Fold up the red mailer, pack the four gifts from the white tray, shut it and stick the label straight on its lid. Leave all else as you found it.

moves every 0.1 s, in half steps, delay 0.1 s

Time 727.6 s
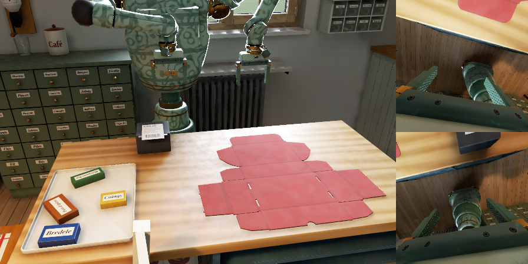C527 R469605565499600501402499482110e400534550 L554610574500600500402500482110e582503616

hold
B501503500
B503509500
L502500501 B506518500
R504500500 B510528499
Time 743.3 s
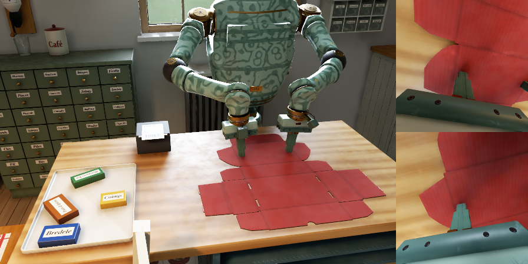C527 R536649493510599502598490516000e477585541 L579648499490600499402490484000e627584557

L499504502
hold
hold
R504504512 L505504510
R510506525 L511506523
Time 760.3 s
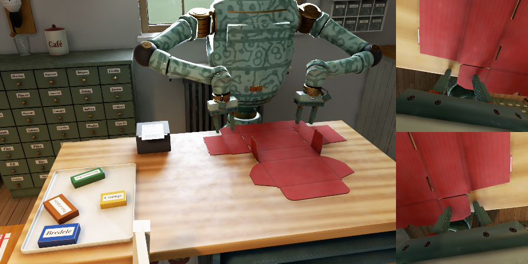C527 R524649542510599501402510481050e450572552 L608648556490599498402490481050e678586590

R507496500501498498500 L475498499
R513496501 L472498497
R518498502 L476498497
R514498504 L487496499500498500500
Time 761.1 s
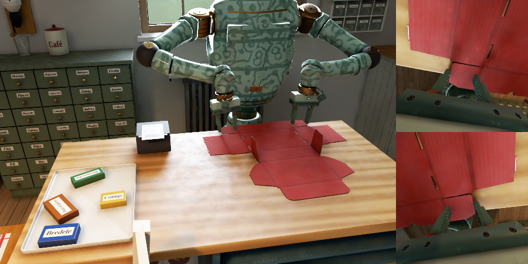C527 R526646542509600502402509481053e452571549 L603646556492600499402492480053e674586584

R520466505 L480466497
R524466507500500496507 L476466497
R522472506501500494500 L478470498499502506500
R501488503505500484500 L499486502497502517500
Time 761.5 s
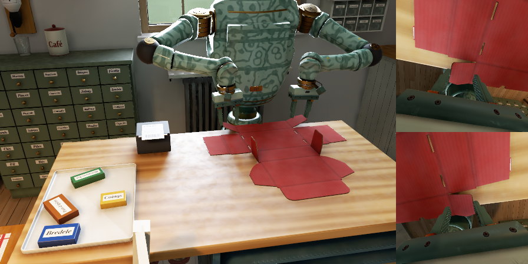C527 R529640542509600501402509481052e453568548 L601639555492600499402492480052e673583581

R476504497507500474500 L522504506495500527500
R465518495504500470500 L531518510494500532500
R472530497504500470500 L526530507494500532500
R486528496503500472500 L513528501494500529500
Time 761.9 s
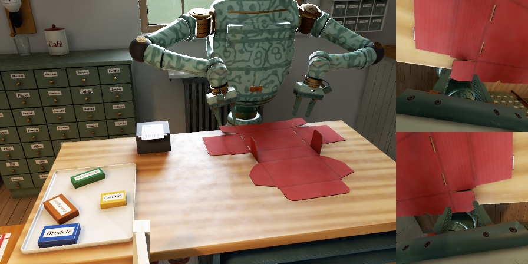C527 R525640542525597505405526481050e443569557 L604640556475597496405475481050e681584593

R499520497504500474500 L501520498494500525500
R515508502502500485500 L485508498496500514500
R527498505 L472498497499500506500
R529480506 L471480494
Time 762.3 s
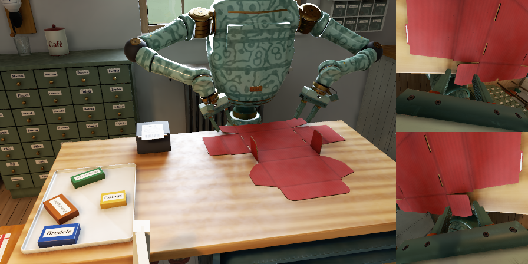C527 R525645542541591508411542483050e439571563 L605644556459591492411459482050e685586603

R528464508 L473466495
R536460510 L463460496
R549464512 L450462493
R559476511 L442476488
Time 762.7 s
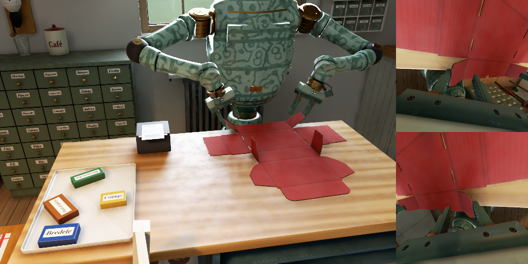C527 R532638543541591508411542482051e442571559 L598638555459591492411458482050e682587597

R564490511 L437490487
R563508513501500498500 L438506490
R558522512 L441522492
R545534511 L454534491
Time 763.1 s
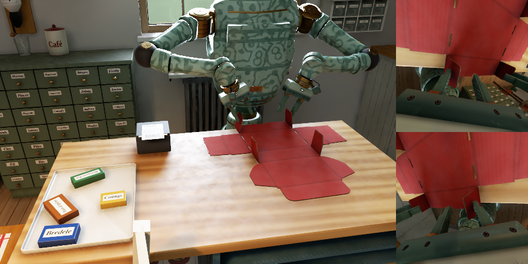C527 R546636546541591508411542483050e452574551 L584636552459591493411458482050e672590585

R531538507 L468538494
R517526503 L484526499
R504508500 L494506501
R496482500497500505500 L504482500500500496500
